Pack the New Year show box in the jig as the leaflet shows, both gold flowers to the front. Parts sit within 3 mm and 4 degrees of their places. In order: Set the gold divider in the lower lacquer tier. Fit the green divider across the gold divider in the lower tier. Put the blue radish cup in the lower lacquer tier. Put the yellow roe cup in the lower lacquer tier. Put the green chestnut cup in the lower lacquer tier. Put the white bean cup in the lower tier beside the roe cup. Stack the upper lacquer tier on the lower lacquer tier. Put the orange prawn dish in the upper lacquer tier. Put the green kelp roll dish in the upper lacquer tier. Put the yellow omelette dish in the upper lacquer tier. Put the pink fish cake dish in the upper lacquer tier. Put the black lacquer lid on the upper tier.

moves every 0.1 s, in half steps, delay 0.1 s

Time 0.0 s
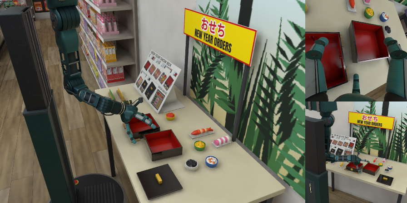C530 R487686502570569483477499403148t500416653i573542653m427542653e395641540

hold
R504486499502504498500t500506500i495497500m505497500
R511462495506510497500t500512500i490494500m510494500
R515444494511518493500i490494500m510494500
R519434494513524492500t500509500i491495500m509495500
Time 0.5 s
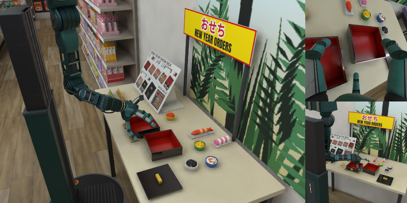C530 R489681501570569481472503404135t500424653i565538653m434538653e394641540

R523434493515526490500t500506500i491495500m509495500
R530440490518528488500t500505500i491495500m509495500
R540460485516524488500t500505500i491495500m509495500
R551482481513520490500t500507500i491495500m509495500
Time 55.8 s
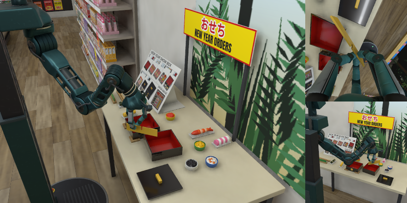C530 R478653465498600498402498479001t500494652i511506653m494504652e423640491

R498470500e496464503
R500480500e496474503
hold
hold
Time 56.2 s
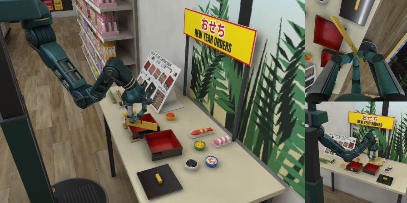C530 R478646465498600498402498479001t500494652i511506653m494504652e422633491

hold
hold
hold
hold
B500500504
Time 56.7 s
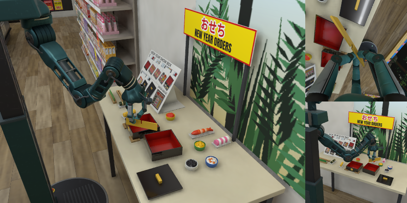C530 R478646465498600498402498479001t500494652i511506653m494504652e422633491

B500500510
B500500517
B500500524
R500498502 B500500532
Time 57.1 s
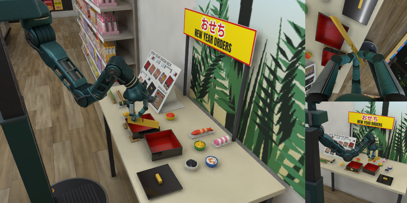C530 R480646471498600498403498475001t500494652i511506653m494504652e423632494

B500500538
B500500544
R500500502 B500500549
B501500556
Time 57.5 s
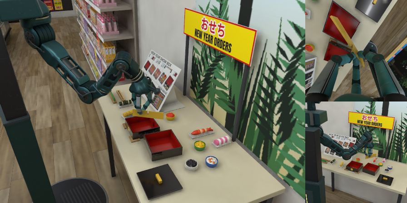C530 R485646485499600497407498464001t500494652i511506653m494504652e425632501

R500500502 B501500560
B500500566
B500500570
R498498502 B501500573
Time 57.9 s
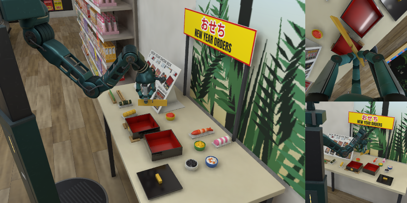C530 R489646514499600497416498445001t500494652i511506653m494504652e427633518

B501500576
B501500580
B501500582
B501500583
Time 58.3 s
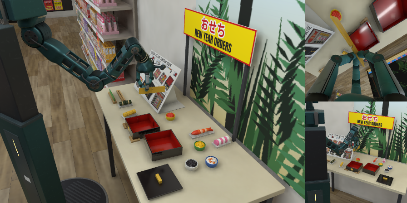C530 R487646542500600497429498429001t500494652i511506653m494504652e426633531

B500500584
B500500585
B501500585
B501500584
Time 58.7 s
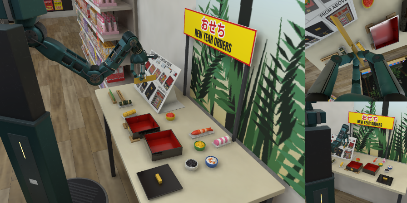C530 R475646579501600497452498412001t500494652i511506653m494504652e419633554

B501499583
B501499581
B501499579
B501499575
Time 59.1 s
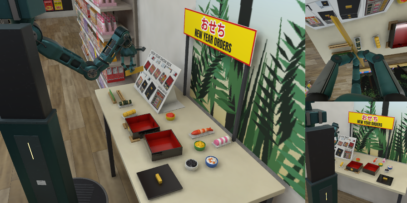C530 R457646607501600497475498403001t500494652i511506653m494504652e409633569

B501499571
B501499567
B500499563
B500499557
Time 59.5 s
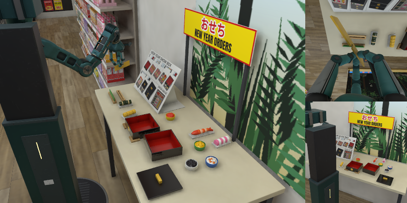C530 R439646624502600498493498400001t500494652i511506653m494504652e400633577

B501499551
R502500498 B501499545
R502500500 B501499541
B501499534
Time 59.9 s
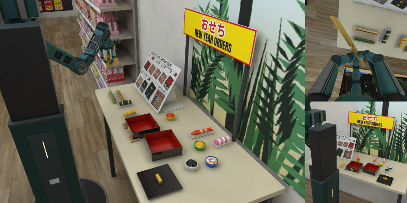C530 R421646637502600498510498400001t500494652i511506653m494504652e389632584

B501499527
B500499520
B500499513
R502500498
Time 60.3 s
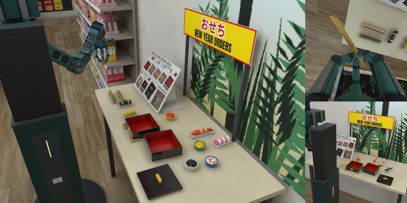C530 R413646641502600498516498401001t500494652i511506653m494504652e385632586

B498499501
B491499500
B482499498
B473499494
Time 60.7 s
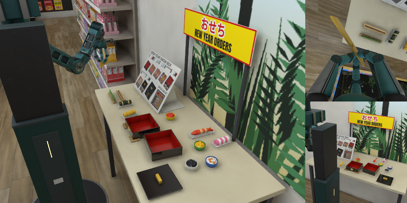C530 R412646641502600498518497402001t500494652i511506653m494504652e384632585

B465500490
B458500489
B451501489
B445501490
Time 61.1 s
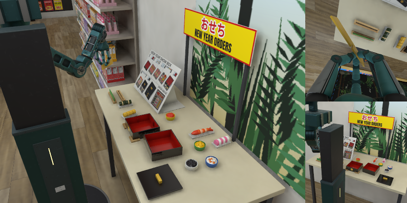C530 R419646626502600498518498402001t500494652i511506653m494504652e390632573

B441501492
R501498496 B437501493
B433502493
B430502494
